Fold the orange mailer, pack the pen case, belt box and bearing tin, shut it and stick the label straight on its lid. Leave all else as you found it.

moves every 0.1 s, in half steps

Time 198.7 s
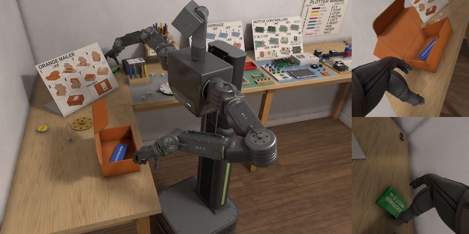C535 R389713715501597523404494529081t512492604i520587605m506587605r492533555l482533550e464646655 L471702457487599504595514471068t513501605i520420605m505421605r491467556l482467550e566648418

R504522501
R505544503
R503556503
R501554502
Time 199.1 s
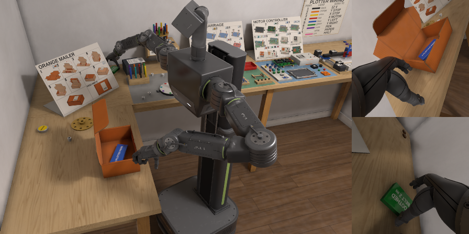C535 R390720716501597523404494529081t512492604i520587605m506587605r492534555l482533550e463650654 L471702457487599504595514471068t513501605i520420605m505421605r491467556l482467550e566648418

R501540502
R502528499
R502514499
hold
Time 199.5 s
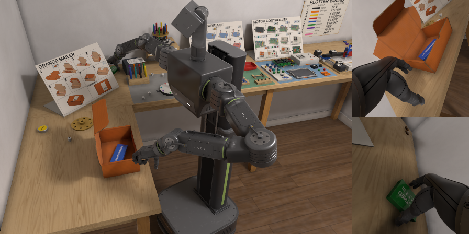C535 R389725716501597523404494529081t512492604i520587605m506587605r492534555l482533550e460654653 L471702457487599504595514471068t513501605i520420605m505421605r491467556l482467550e566648419

hold
hold
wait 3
R504496499
hold
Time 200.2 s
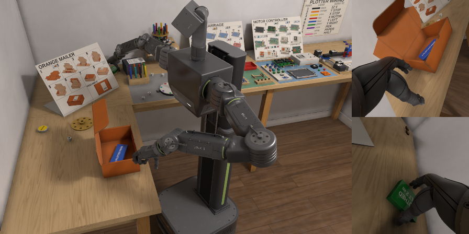C535 R389725716501597523404494529081t512492604i520587605m506587605r492534555l482533550e460654652 L471702457487599504595514471068t513501605i520420605m505421605r491467556l482467550e566648418

hold
hold
R504498499t500503500i500497500m500497500
Rt500505500i500495500m500495500
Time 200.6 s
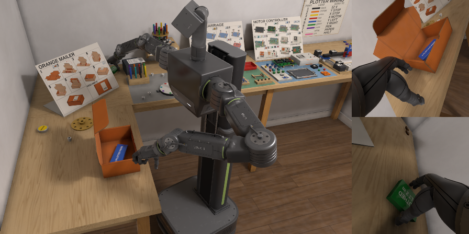C535 R390725716501597523404494529078t513494604i520584605m505585605r492534555l482533550e460654653 L471702457487599504595514471068t513501605i520420605m505421605r491467556l482467550e566648418

Rt500506500m500495500
Rt500505500i500496500m500495500
Rt500505500i500495500m500495500
Rt500506500i500495500m500495500
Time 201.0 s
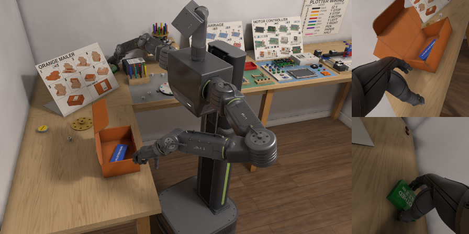C535 R390725716501597523404494529065t513501604i520578605m505579605r492533555l482533550e460654653 L471702457487599504595514471068t513501605i520420605m505421605r491467556l482467550e566648418

Rt500506500i500495500m500495500
Rt500506500i500495500m500495500
Rt500505500i500495500m500495500
Rt500505500i500495500m500495500
Rt500500501i501500500m500495500
